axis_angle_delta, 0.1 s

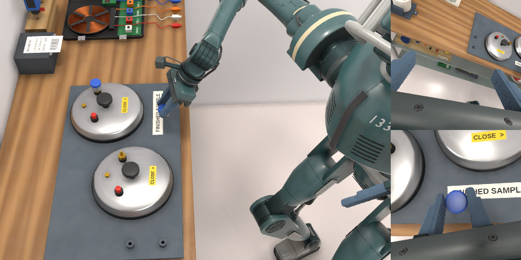R 419 -383 96, 54 -13 -83, -24 -97 -1, 30. L 345 261 435, 66 -34 -67, -32 -93 17, 110. Base. Camera 710 434 1123, -26 -55 -80, -90 43 0

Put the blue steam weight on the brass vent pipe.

right position: 4.2 2.1 3.0; rotation: 0.00 0.00 1.00 4.5; gripper: 1.9
left position: 0.0 0.0 0.0
base: 0.0 0.0 0.0
